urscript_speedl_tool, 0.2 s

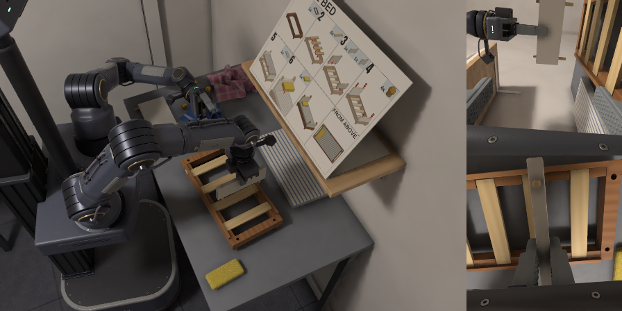R 34 1090 713, 0 100 0, 49 0 -87, 11. L -61 1098 954, 49 0 -87, 0 100 0, 110. Base. Camera 2019, 1 81 59, 100 -1 0

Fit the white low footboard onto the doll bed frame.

speedl(in_tool([-0.024, 0.205, 0.010, 0.00, 0.00, 0.00]), a=5) # right
rq_move(255) # right
speedl(in_tool([0.000, 0.000, 0.000, 0.00, 0.00, 0.00]), a=5) # left
rq_move(0) # left
set_base([0.000, 0.000, 0.00])
